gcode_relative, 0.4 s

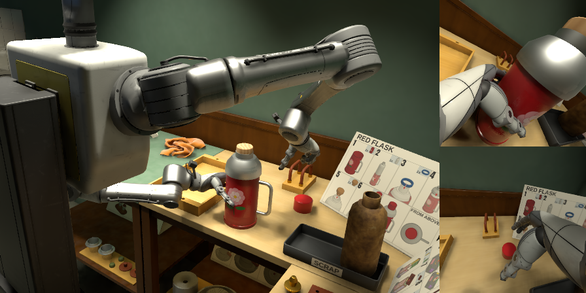R 695 -186 210, 15 40 -90, 93 -36 -1, 99, tips 9 -7 134, 26 109 135, 7 109 135, -11 43 71. L 549 -73 101, 19 -92 -34, -98 -20 0, 104, tips 9 11 132, 25 -111 134, 7 -111 136, -11 -109 132. Base. Camera -387 -760 752, 71 59 -38, 65 -76 3

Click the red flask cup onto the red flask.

T1 G91 G1 X36.4 Y-24.4 Z-75.3 A3.3 B-1.2 C-1.5 S99.3
T2 G91 G1 X0.0 Y0.0 Z0.0 A0.0 B0.0 C0.0 S90.8
